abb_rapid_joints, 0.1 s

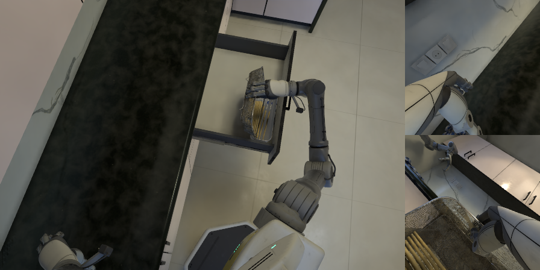R joints -13 35 60 98 119 -85 -72, 384 -607 835, 72 36 -59, 41 47 78, 0, tips 23 67 117, 25 78 137, 7 74 135, -12 69 131. L joints 90 74 -42 118 -93 101 -116, 482 197 1139, 0 0 -100, -100 0 0, 104, tips 9 10 133, 25 -112 135, 6 -113 135, -11 -113 131. Torso joints 603. Base. Camera 206 29 2004, 20 -30 -93, -83 -56 0
T_ROB_R: MoveAbsJ [-13.5,34.6,59.8,98.0,119.5,-84.6,-72.2], vmax, fine, tool0;
T_ROB_R: g_MoveTo 0.0;
T_ROB_R: Set_thumb [22.8,66.8,116.6];
T_ROB_R: Set_index [25.4,78.4,136.6];
T_ROB_R: Set_middle [6.8,73.6,135.3];
T_ROB_R: Set_ring [-12.3,68.8,131.5];
T_ROB_L: MoveAbsJ [90.2,73.8,-41.8,118.3,-92.7,101.3,-116.0], vmax, fine, tool0;
T_ROB_L: g_MoveTo 103.7;
T_ROB_L: Set_thumb [8.8,9.9,133.1];
T_ROB_L: Set_index [24.9,-112.5,134.8];
T_ROB_L: Set_middle [6.5,-112.6,135.3];
T_ROB_L: Set_ring [-11.4,-113.3,131.3];
Set_torso [603.4];
Set_base [0.0,0.0,0.0];

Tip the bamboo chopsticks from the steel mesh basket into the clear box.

T_ROB_R: MoveAbsJ [-12.9,33.1,62.6,95.3,123.6,-86.9,-75.2], vmax, fine, tool0;
T_ROB_R: Set_thumb [26.7,82.5,101.6];
T_ROB_R: Set_index [24.6,63.4,133.6];
T_ROB_R: Set_middle [7.0,66.7,132.7];
T_ROB_R: Set_ring [-12.2,65.9,130.6];
Set_base [0.0,0.1,0.0];
